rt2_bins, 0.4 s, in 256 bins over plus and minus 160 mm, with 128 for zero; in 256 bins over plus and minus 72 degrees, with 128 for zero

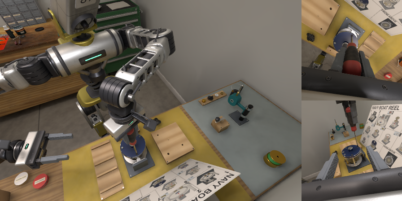R 366 -239 237, 44 88 -18, 89 -45 0, 66. L 478 -51 254, 0 0 -100, 18 -98 0, 29. Base. Camera 716 -120 692, -55 37 -75, 60 80 -5

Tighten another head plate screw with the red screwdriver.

0 128 128 128 128 128 128 103 129 128 128 128 127 85 255 128 128 128
